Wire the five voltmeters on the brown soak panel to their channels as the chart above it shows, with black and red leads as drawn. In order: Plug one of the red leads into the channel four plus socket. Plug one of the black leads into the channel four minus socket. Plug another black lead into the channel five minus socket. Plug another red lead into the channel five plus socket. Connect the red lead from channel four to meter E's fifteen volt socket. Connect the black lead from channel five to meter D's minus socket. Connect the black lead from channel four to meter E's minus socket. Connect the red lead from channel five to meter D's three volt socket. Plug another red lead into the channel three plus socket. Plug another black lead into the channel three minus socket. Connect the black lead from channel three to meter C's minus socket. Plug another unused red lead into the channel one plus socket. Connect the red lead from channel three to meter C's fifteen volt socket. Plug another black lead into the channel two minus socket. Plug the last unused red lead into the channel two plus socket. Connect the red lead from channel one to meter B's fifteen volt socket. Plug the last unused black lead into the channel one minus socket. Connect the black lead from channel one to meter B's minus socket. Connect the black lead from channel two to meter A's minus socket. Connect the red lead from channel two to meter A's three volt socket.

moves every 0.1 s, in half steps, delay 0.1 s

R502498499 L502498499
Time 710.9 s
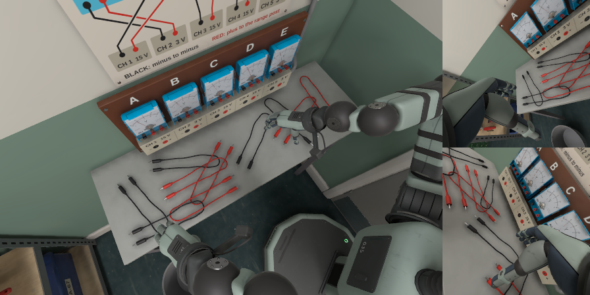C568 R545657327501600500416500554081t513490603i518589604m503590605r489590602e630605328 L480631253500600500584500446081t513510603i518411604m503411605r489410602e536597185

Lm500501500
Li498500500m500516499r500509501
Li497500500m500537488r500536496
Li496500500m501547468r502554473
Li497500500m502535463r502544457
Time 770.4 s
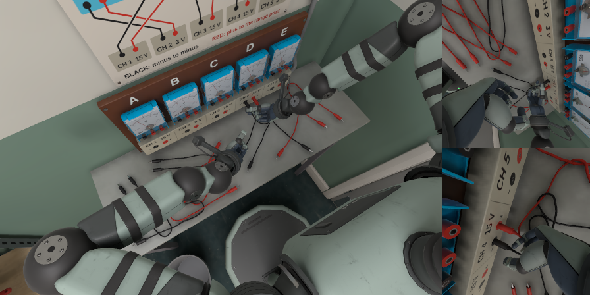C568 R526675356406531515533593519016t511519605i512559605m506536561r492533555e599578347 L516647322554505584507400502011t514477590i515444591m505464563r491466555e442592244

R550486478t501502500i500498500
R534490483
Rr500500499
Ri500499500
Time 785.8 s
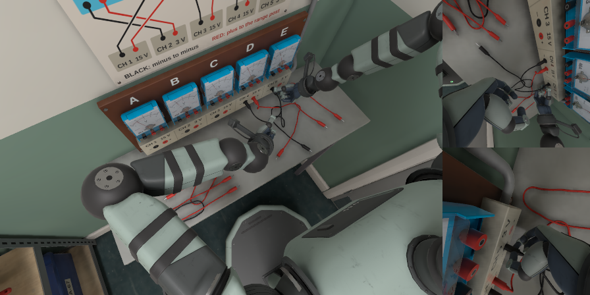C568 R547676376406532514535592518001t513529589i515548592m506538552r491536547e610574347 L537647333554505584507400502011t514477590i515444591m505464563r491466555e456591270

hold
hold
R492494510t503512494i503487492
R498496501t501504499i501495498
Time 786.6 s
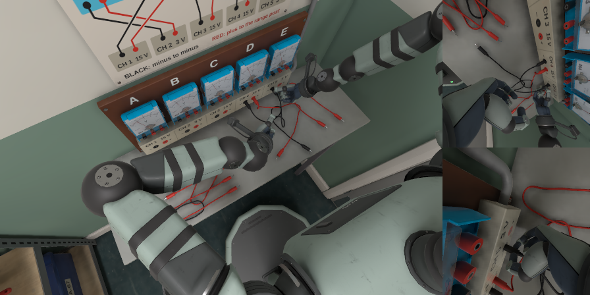C568 R547676376406531515533593518004t512527590i515549592m506538552r491536547e612575347 L536647334554506584507400502011t514477590i515444591m505464563r491466555e455591270

R515494490t500497501i500503500
R523492488t500496501i500504500
R516492492t500498500m500499502r500499502e528504496
R507496496t501500500m500499505r500499504e534516498
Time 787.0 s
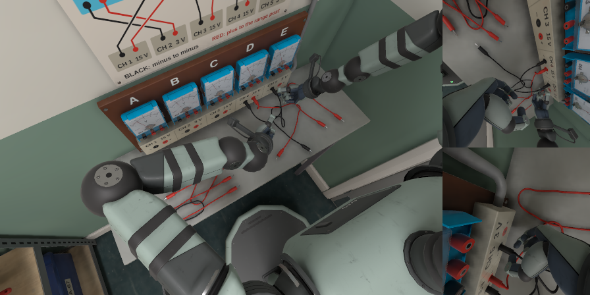C568 R551675375406531515533593518009t512524590i515552592m506538552r491536547e615574346 L536647334554505584507400502011t514477590i515444591m505464563r491466555e455591270

Rt502501500r500499504e537524498
Ri500501499m499500505r500499505e538526497
R515492493t501498500i499503499m499500505r500499504
R540486484r500499504e550500485
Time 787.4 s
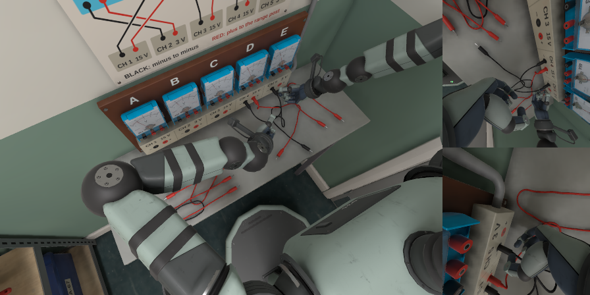C568 R551674374406531515533593518008t514524590i515554592m505537558r491534552e623577345 L537647334554506584507400502011t514477590i515444591m505464563r491466555e456591270

R552484477503490498500m500500503
R551488472507476493500
R542492476511462488500
R529494486515454486500
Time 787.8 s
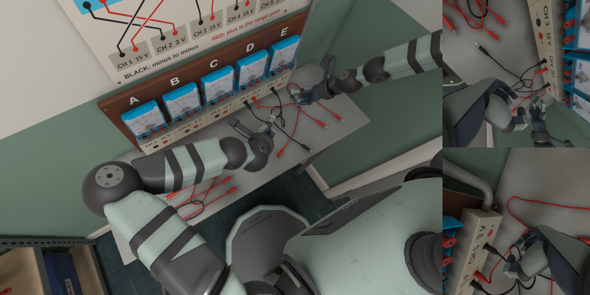C568 R562672370406534505534591525012t514523590i514556591m505537562r491534555e633576341 L537647334554505584507400502011t514477590i515444591m505464563r491466555e456591270

R518496491516450485500
R515496493515448486500
R515496493513446487500
R513496494514446489500
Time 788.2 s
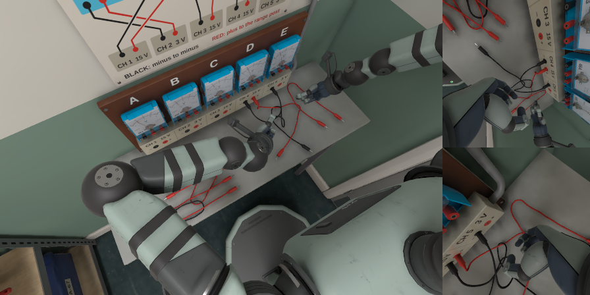C568 R566672367414544476529584546012t514523590i514556591m505537562r491534555e632571341 L536647334554505584507400502011t514477590i515444591m505464563r491466555e455591270

R511498495514446491500
R511498495514446491500
R508500495512444493500
R507498493510444494500
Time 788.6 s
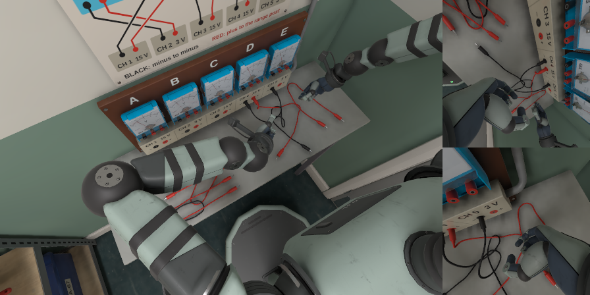C568 R569672366432553449513577563012t514523590i514556591m505537562r491534555e626568342 L537647334554506584507400502011t514477590i515444591m505464563r491466555e456591270

R506498494510444496500
R508500495510446496500
R507500496509446499500
R506500494507444500500
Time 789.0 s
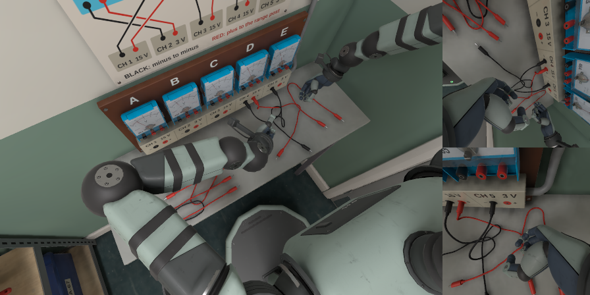C568 R572672365459559430488572568012t514523590i514556591m505537562r491534555e618567343 L537647334554506584507400502011t514477590i515444591m505464563r491466555e456591270

R506500494506444501500
R506500491505444504500
R506500491504444507500
R506502491503444508500
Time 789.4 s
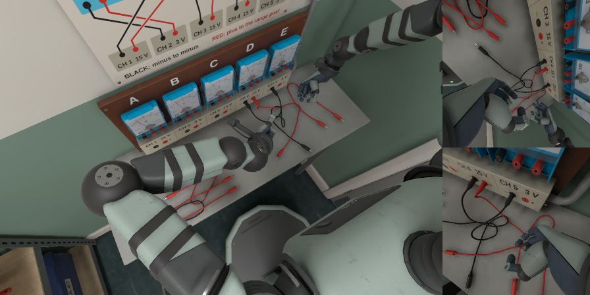C568 R574673363488561422460569560012t514523590i514556591m505537562r491534555e610569345 L536647334554505584507400502011t514477590i515444591m505464563r491466555e456591270

R506502494501444509500
R507502493501446509500
R506500491500446512500
R505502490500446514500
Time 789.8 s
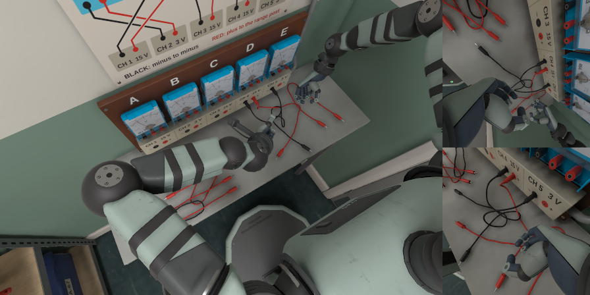C568 R577674363516562423435566539012t514523590i514556591m505537562r491534555e603572346 L537647334554506584507400502011t514477590i515444591m505464563r491466555e456591270

R506502491498446515500
R508502490496446517500
R508502490495448518500
R508502490494448520500
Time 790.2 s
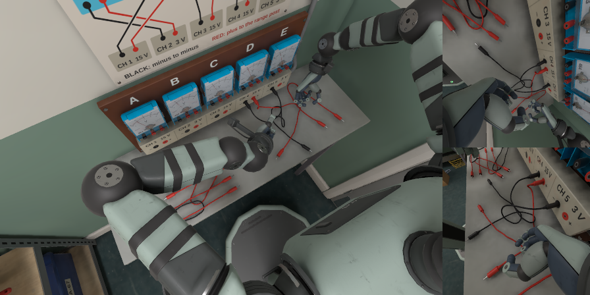C568 R579674361538563433418557508012t514523590i514556591m505537562r491534555e598577347 L537647334554505584507400502011t514477590i515444591m505464563r491466555e456591270

R510502489493448523500
R510504489493450523500
R511504491492452524500
R512504490491452527500
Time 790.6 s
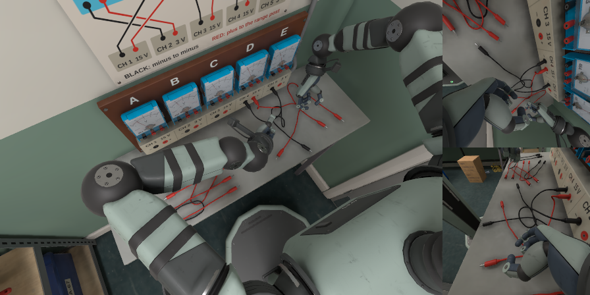C568 R581675360550567446414543473012t514523590i514556591m505537562r491534555e596582347 L537647334554505584507400502011t514477590i515444591m505464563r491466555e456591270

R512504490489454528500
R512504490489454531500
R514508489487456532500
R516510488485456533500
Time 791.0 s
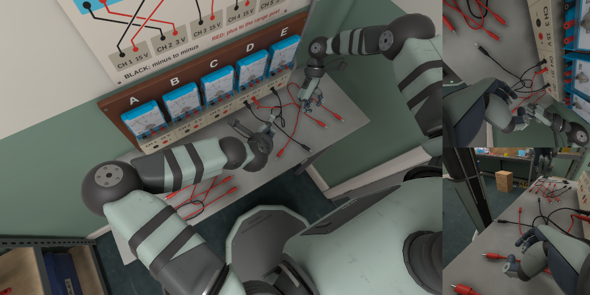C568 R583677359551575457421521442012t514523590i514556591m505537562r491534555e596588348 L536647334554505584507400502011t514477590i515444591m505464563r491466555e456591270

R516512488488464529500
R516516488491474523500
R511514491494486513500
R505506492
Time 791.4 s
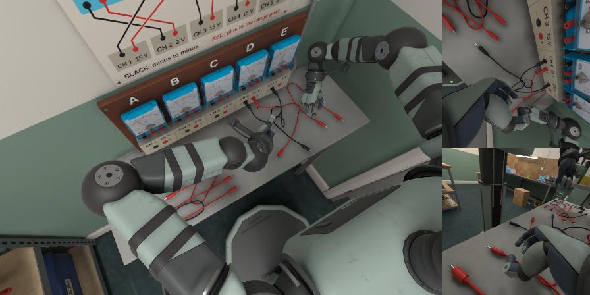C568 R587680357546580462435501424012t514523590i514556591m505537562r491534555e599596348 L537647334554506584507400502011t514477590i515444591m505464563r491466555e456591270

hold
hold
hold
hold
R513520475
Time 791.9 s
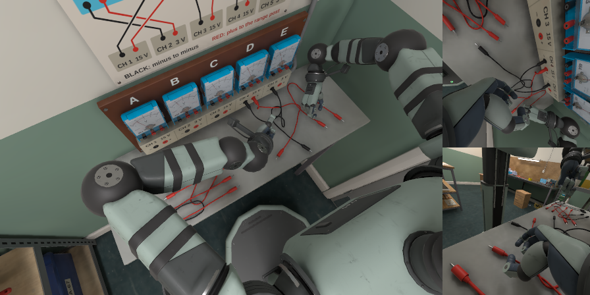C568 R587681357545581462436500423012t514523590i514556591m505537562r491534555e600598348 L536647334554505584507400502011t514477590i515444591m505464563r491466555e456591270

R524542456
R523544462
R513534480501500502500
R506524491
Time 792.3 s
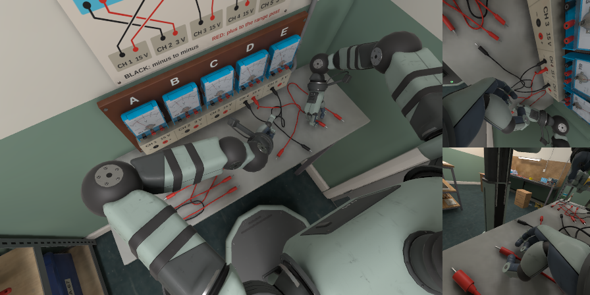C568 R590687351545581462436500423012t514523590i514556591m505537562r491534555e598599348 L537647334554505584507400502011t514477590i515444591m505464563r491466555e456591270

R504516495
R501508497502500499500
hold
Rt499500501i500500501
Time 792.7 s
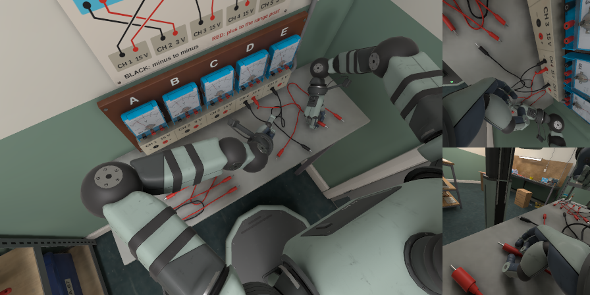C568 R591690351545582463436500423012t515522590i514556591m505537562r491533555e598602348 L536647334554505584507400502011t514477590i515444591m505464563r491466555e456591270

Rr501501501
hold
hold
hold
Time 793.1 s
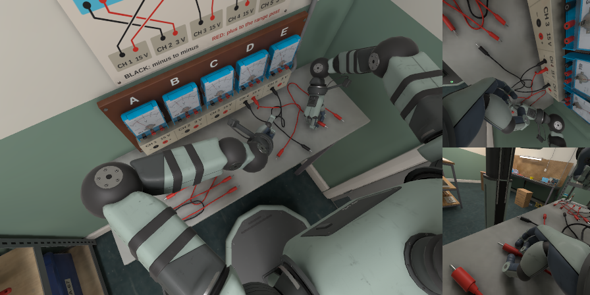C568 R591690351544582463436500423011t515523590i515556591m505537562r492534555e598602348 L536647334554505584507400502011t514477590i515444591m505464563r491466555e456591270

Ri499501501
Rt498500501
R503506498
R504504500t499503501i500497501
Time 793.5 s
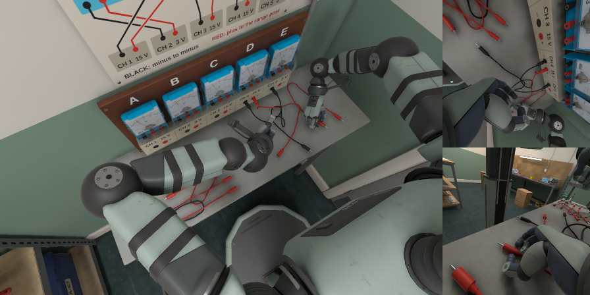C568 R591690351544582463436500423011t515523590i514556591m505537562r492534555e598602348 L536647334554505584507400502011t514477590i515444591m505464563r491466555e456591270

Rt500504500i501495500
Rt500504500
Ri501495500
Ri500495500
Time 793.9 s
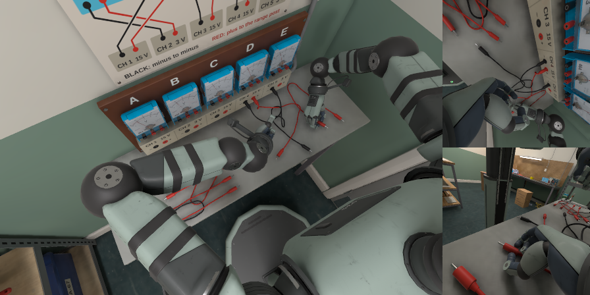C568 R591690351544582463436500423006t515526591i515552592m505537562r492534556e598601348 L536647334554505584507400502011t514477590i515444591m505464563r491466555e456591270

Rt499502500i500495500
Rt499498500i500499500
Rt500501499i501497499r500500499
Rt500505498i501494497m500500497r500500497
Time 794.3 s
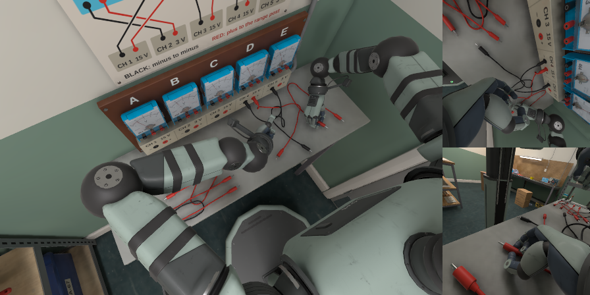C568 R591690351544582463436500423004t515527591i515549592m505537562r492534556e598601348 L536647334554505584507400502011t514477590i515444591m505464563r491466555e456591270

Rt500507497i501493496
hold
Ri501494497m500500497r500500498
Rr500500498
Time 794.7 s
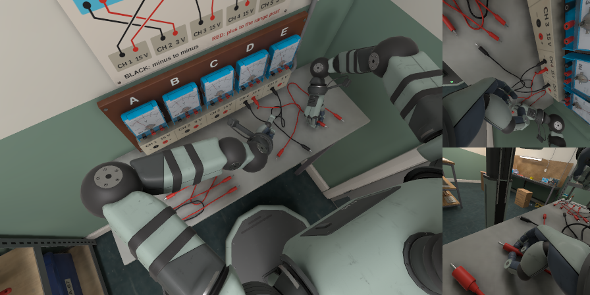C568 R591690351544582463436500423002t515527590i516547591m505537559r492535554e598602348 L536647334554505584507400502011t514477590i515444591m505464563r491466555e456591270

Rm500500497r500500498
Rm500500498r500500498
R501496494500504496500t501510496i502490495m500500498r500500498
R498478489500512493500t502516492i503485491m500500498r500500498
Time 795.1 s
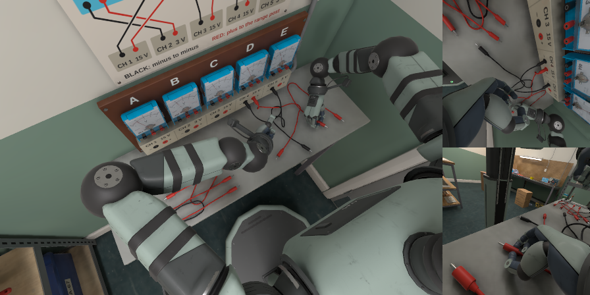C568 R591690351544582463436500423002t515528590i515547591m505537556r491535552e598602348 L536647334554505584507400502011t514477590i515444591m505464563r491466555e456591270

R491458482501524487500m500500498r500500498
R484444479504538483500t501511495i502490494m500500498r500500498
R481438477503546479500t500507497i501493496m500501498r500501498
R480440480501550478500t501509496i502491495r500501498
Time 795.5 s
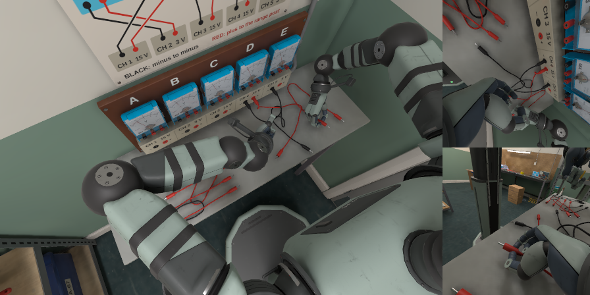C568 R590683349544579457425506435001t515528590i516547591m505537554r491535550e597591348 L537647334554506584507400502011t514477590i515444591m505464563r491466555e456591270

R480446484499550479500t501511495i502489494r500501498
R481450488499550479500t502513493i501488492e531438492
R480454491496550479500t503515492i499487491e534446490
R480456491494550480500t504514492r500500499
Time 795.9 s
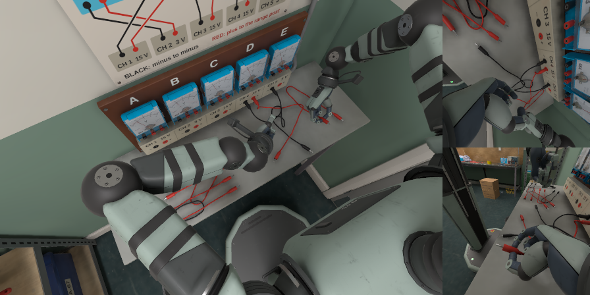C568 R585672345538572442408520466002t513528590i518546591m505538552r491536547e600576347 L537647334554505584507400502011t514477590i515444591m505464563r491466555e456591270

R480460494494552480500t503509495i501492495
R479462497494552480500t503508496i501493496
R480466498493550481500
R479468501492550484500t502508496
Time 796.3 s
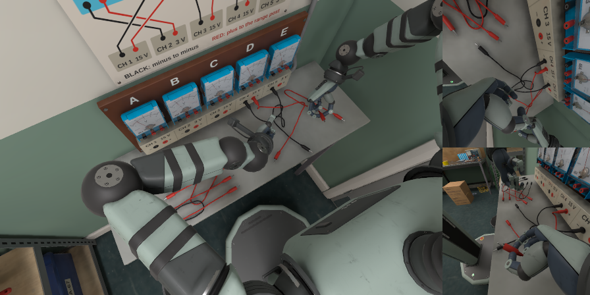C568 R581663344523565428406534500002t514528590i516546591m505538552r491536547e607566344 L537647334554505584507400502011t514477590i515444591m505464563r491466555e456591270

R479472501492550484500
R481474503489552483500
R480478506488550484500
R479482508488550484500
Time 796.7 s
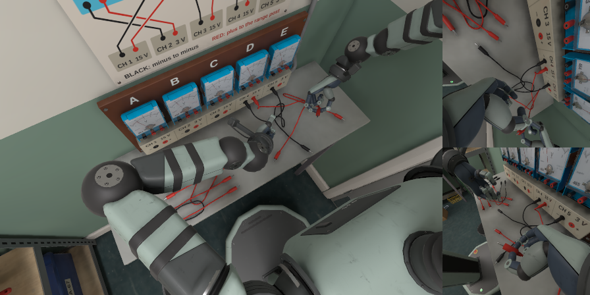C568 R576657345502558419417546531002t515528590i516547591m505538552r491536546e613560341 L537647334554505584507400502011t514477590i515444591m505464563r491466555e456591270

R480486510489552486500
R481488512487552487500
R482490513485552488500
R482494513485550488500
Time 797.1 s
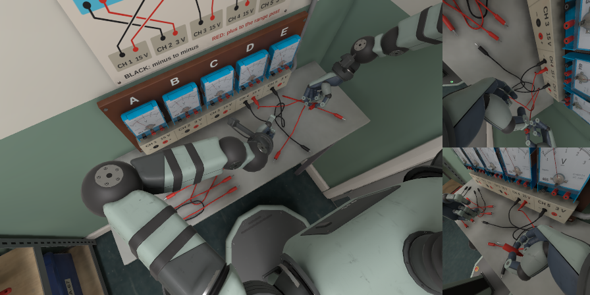C568 R571654347476552418439558554002t515528590i516547591m505538552r491536546e619556339 L537647334554505584507400502011t514477590i515444591m505464563r491466555e456591270

R484498515485552488500
R485502517485552491500
R483504518483552492500
R484506520483550492500
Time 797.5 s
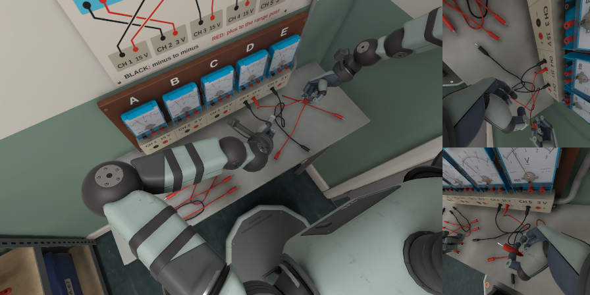C568 R566654351450545426467569565002t515528590i516547591m505538552r491536546e623556337 L537647334554505584507400502011t514477590i515444591m505464563r491466555e456591270

R485510521484552493500
R488516522482552495500
R488520522482552495500
R489522524482552497500
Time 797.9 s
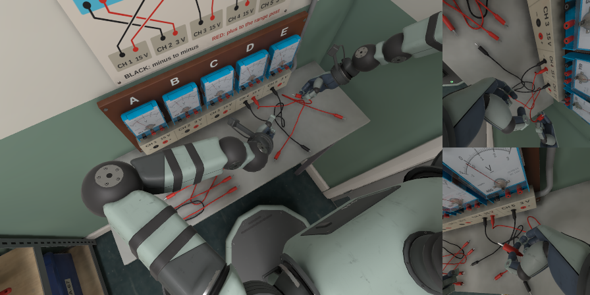C568 R563656357428540444494578563002t515528590i516547591m505538552r491536546e626558337 L537647334554505584507400502011t514477590i515444591m505464563r491466555e456591270

R489526524483552499500t501509496
R490530525483552499500t501508496i501493497
R490534525481552500500t501509496i501493496
R493536526482552502500t501508496
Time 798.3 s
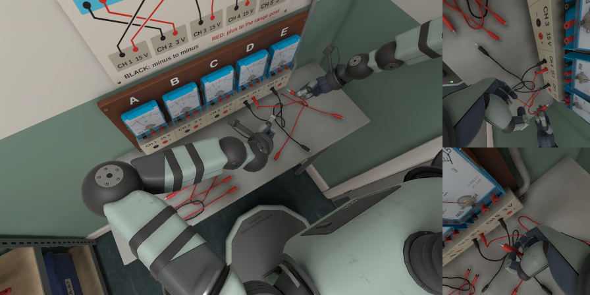C568 R560662363412535470517585549002t515528590i516547591m505538552r491536546e627563339 L537647334554506584507400502011t514477590i515444591m505464563r491466555e456591270

R493540526482552502500t502509496i502492496
R494542528483552503500i501493496
R495542527486546504500
R497532518490534504500t501508496
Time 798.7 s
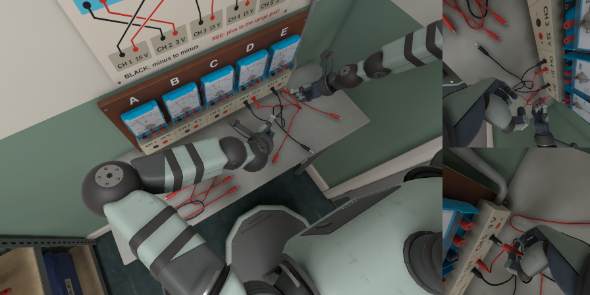C568 R558670371405532500530591528002t515528590i516547592m505538552r491536546e626571343 L537647334554506584507400502011t514477590i515444591m505464563r491466555e456591270

R497518511495520503500
R499506503498508501500
hold
hold
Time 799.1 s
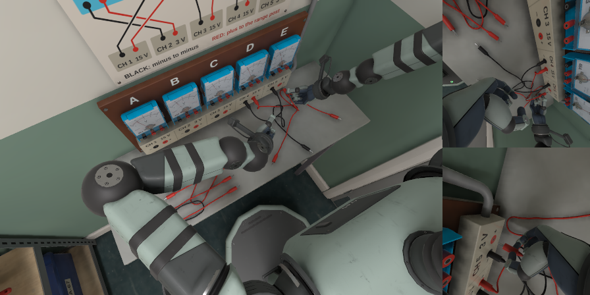C568 R558675374406530515532593518002t515528590i515547592m505538552r491536546e625575344 L537647334554506584507400502011t514477590i515444591m505464563r491466555e456591270

hold
R494502506
R490506511
R492506510
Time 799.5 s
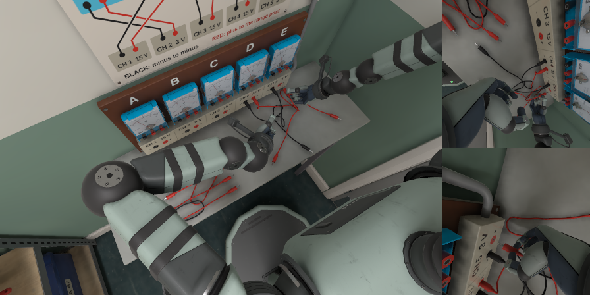C568 R558675375406530515533593519002t515528590i515547592m505538552r491536546e624576345 L537647334554505584507400502011t514477590i515444591m505464563r491466555e456591270

hold
hold
R499498498
R499498498
